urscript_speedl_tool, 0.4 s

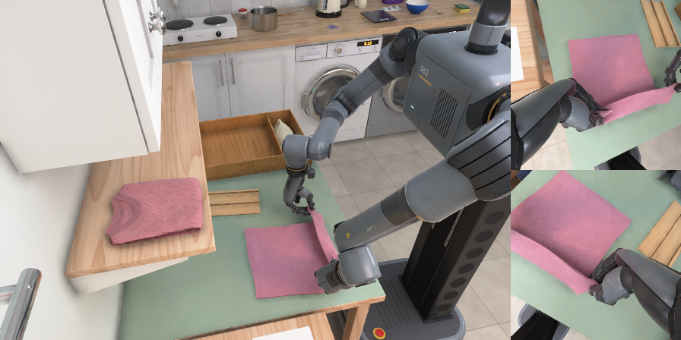R 133 823 786, 63 77 -1, -76 62 -17, 0, tips 17 41 122, 24 58 124, 6 55 123, -14 42 56. L 182 823 565, 43 64 64, 77 -63 11, 0, tips 18 -39 124, 24 -53 126, 6 -50 125, -14 -43 56. Base. Camera 1699, -3 64 77, 100 5 0

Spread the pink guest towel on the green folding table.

speedl(in_tool([0.003, 0.035, -0.001, 0.37, 0.04, 0.09]), a=5) # right
rq_move(255) # right
set_thumb([0.000, 0.000, 0.000]) # right
set_index([0.000, 0.000, 0.000]) # right
set_middle([0.000, 0.000, 0.000]) # right
set_ring([0.000, 0.000, 0.000]) # right
speedl(in_tool([0.000, -0.028, -0.004, -0.28, -0.03, -0.26]), a=5) # left
rq_move(255) # left
set_thumb([0.000, 0.000, 0.000]) # left
set_index([0.000, 0.000, 0.000]) # left
set_middle([0.000, 0.000, 0.000]) # left
set_ring([0.000, 0.000, 0.000]) # left
set_base([0.000, 0.000, 0.000])
